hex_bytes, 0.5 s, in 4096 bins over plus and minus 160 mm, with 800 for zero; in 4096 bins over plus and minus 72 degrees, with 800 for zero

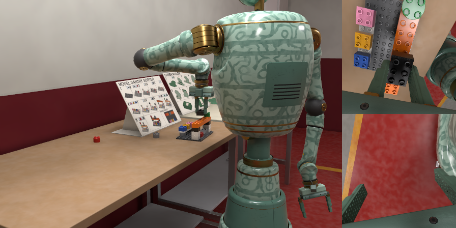R 673 763 1531, 22 96 -20, -98 21 -3, 110. L 144 314 1691, 0 100 -1, 91 0 -41, 30. Base. Camera 1301, 0 19 98, 100 1 0

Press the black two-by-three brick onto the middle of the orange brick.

800800800800800800000803802917813806801D58800800800
